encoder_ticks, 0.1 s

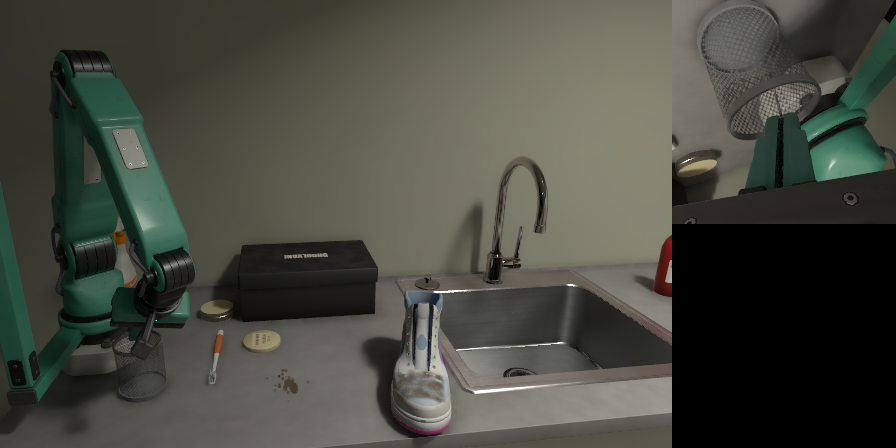R joints 51 15 131 77 -155, 114 -141 116, -43 53 -73, -90 -33 29, 2. Camera 354 -912 542, 13 95 -30, 99 -14 0
2630,2218,3536,2928,281,2

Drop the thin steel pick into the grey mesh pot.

2629,2223,3538,2919,282,0
